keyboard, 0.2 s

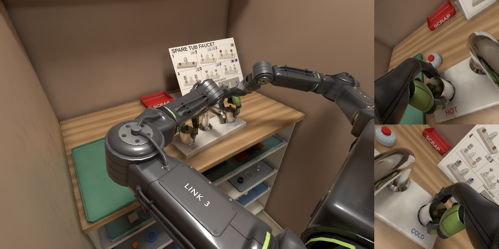R 174 442 722, 1 100 0, -69 1 72, 44, tips 15 15 125, 24 74 125, 6 74 125, -10 40 64, -22 40 58. L -5 440 583, 0 100 -1, 69 -1 -72, 44, tips 15 -16 124, 24 -74 125, 6 -76 125, -10 -40 63, -21 -39 57. Base. Camera 505, -1 57 82, 100 1 0

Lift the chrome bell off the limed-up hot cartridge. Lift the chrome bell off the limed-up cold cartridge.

R> r16 x15 thumb -1 2 0 index 0 -3 0 middle 0 -3 0 ring 0 0 -3 little 1 0 -1 L> r18 x15 thumb 0 -2 0 index 0 2 0 middle 1 2 0 ring 0 0 -2 little 1 -1 -1
